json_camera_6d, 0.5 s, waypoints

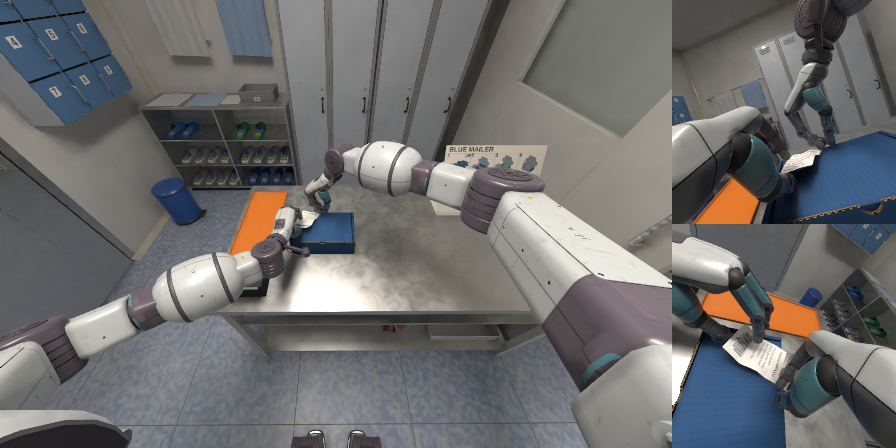R -54 -58 907, 18 73 66, -88 -19 45, 3, tips 21 46 153, 30 69 154, 6 70 154. L -143 -3 849, 19 8 98, 15 98 -11, 22, tips 21 -37 153, 30 -79 155, 6 -79 155. Base. Head 0 48. Camera 1534, 0 -67 -74
{"right": {"position": [-0.054, -0.058, 0.907], "rotation": [-0.448, 0.660, -0.603, -0.875, -0.188, 0.445], "gripper": 0.003, "thumb": [0.021, 0.046, 0.153], "index": [0.030, 0.069, 0.154], "middle": [0.006, 0.070, 0.154]}, "left": {"position": [-0.143, -0.003, 0.849], "rotation": [0.971, -0.169, -0.170, 0.152, 0.983, -0.106], "gripper": 0.022, "thumb": [0.021, -0.037, 0.153], "index": [0.030, -0.079, 0.155], "middle": [0.006, -0.079, 0.155]}, "base": [0.000, 0.000, 0.000], "head": [-0.001, 0.835]}

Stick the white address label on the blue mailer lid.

{"right": {"position": [-0.055, -0.055, 0.910], "rotation": [-0.448, 0.661, -0.602, -0.875, -0.186, 0.447], "gripper": 0.009, "thumb": [0.021, 0.046, 0.153], "index": [0.030, 0.081, 0.157], "middle": [0.006, 0.070, 0.154]}, "left": {"position": [-0.137, -0.008, 0.844], "rotation": [0.968, 0.064, -0.243, -0.049, 0.997, 0.068], "gripper": 0.027, "thumb": [0.021, -0.031, 0.154], "index": [0.030, -0.079, 0.155], "middle": [0.006, -0.079, 0.155]}, "base": [0.000, 0.000, 0.000], "head": [0.001, 0.835]}
